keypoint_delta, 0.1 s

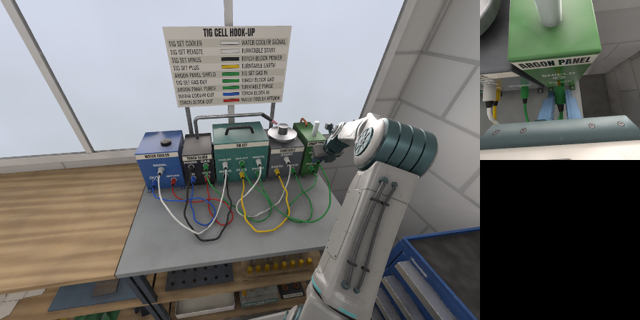R 346 532 713, -7 86 50, 99 1 13, 17. Base. Head -11 37. Camera 653, 0 60 80, 100 0 0

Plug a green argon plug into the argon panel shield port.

R499501505517500503483500499 B500500500
